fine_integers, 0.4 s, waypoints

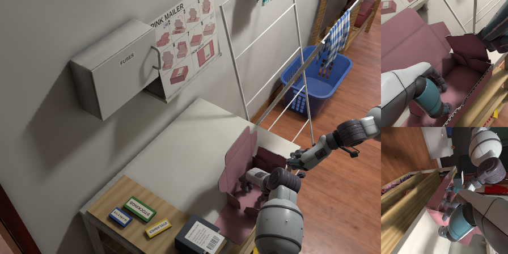R 512 -200 884, 73 -13 -67, 8 99 -10, 8, tips 22 37 153, 24 77 155, 9 54 93. L 565 -27 804, 3 1 -100, -96 28 -3, 41, tips 21 -28 153, 30 -89 155, 6 -89 155. Base. Camera 249 826 2094, 41 -55 -73, -80 -60 0
51157,-20008,88370,376,23046,-1610,779,2168,3731,15340,2351,7665,15491,855,5435,9340,56453,-2684,80408,-18661,24936,-178,4068,2149,-2829,15319,2986,-8929,15465,591,-8945,15460,0,0,0

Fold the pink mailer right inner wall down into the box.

51884,-16291,88772,47,24442,-855,988,2156,3724,15341,2252,8015,15487,864,5362,9308,56325,-2616,78898,-18602,24815,-352,4555,2447,-2330,15419,2988,-8852,15469,546,-9013,15462,2,-2,0
